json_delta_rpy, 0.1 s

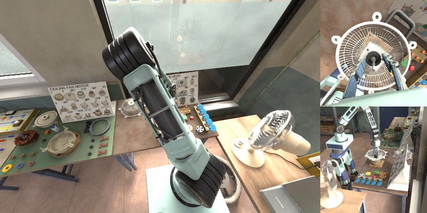R 441 -4 137, 0 -1 -100, 76 -65 1, 62. Base. Camera -3 122 789, 65 -12 -75, -18 -98 0

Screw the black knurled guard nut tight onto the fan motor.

{"arm": {"position": {"x": 0.1, "y": -0.7, "z": 0.0}, "rotation": {"roll": 0.1, "pitch": 0.4, "yaw": 12.4}}}
